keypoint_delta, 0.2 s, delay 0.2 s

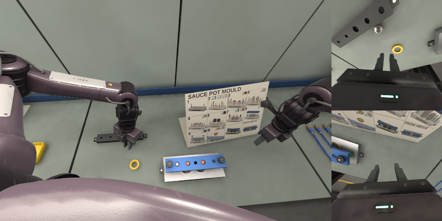R 406 551 243, 0 100 0, 88 0 47, 44. L -180 621 244, -16 95 -27, 87 0 -49, 16. Base. Camera 1584, 0 81 58, 100 0 0

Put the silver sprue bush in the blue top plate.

R499500501 L499502505501499497500499495
